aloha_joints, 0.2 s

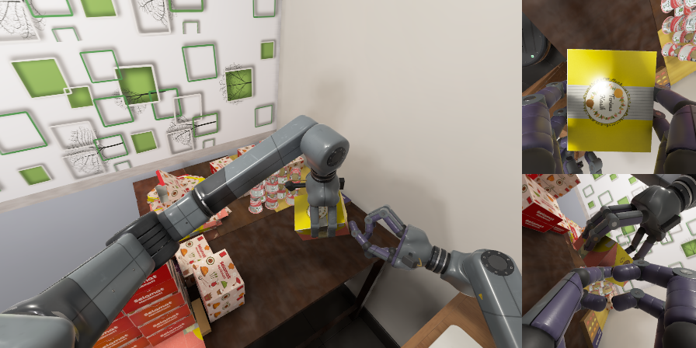R joints 0 28 1 110 106 -62 -44, 628 -115 312, 36 93 -5, 40 -10 91, 0, tips 0 1 176, 22 14 130, -22 13 130, -22 -13 130. L joints 55 20 -47 89 -133 101 57, 655 -19 306, 23 -9 -97, 96 19 21, 112, tips 22 68 177, 22 -64 177, -22 -64 177, -22 67 176. Torso joints 704. Camera 134 22 821, 77 21 -60, 26 -97 0
[0.963, 0.344, -0.829, 1.548, -2.328, 1.759, 0.988, 0.74, 0.022, 0.068, 0.177, 0.022, -0.064, 0.177, -0.022, -0.064, 0.177, -0.022, 0.067, 0.176, -0.003, 0.495, 0.009, 1.928, 1.857, -1.082, -0.763, 0.00, 0.000, 0.001, 0.176, 0.022, 0.014, 0.130, -0.022, 0.013, 0.130, -0.022, -0.013, 0.130, 0.704]

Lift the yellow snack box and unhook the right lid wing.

[0.963, 0.344, -0.829, 1.548, -2.329, 1.759, 0.989, 0.64, 0.022, 0.054, 0.178, 0.022, -0.038, 0.177, -0.022, -0.038, 0.176, -0.022, 0.036, 0.177, 0.002, 0.489, -0.004, 1.926, 1.848, -1.074, -0.763, 0.00, 0.000, 0.001, 0.176, 0.022, 0.014, 0.131, -0.022, 0.013, 0.129, -0.022, -0.013, 0.129, 0.704]
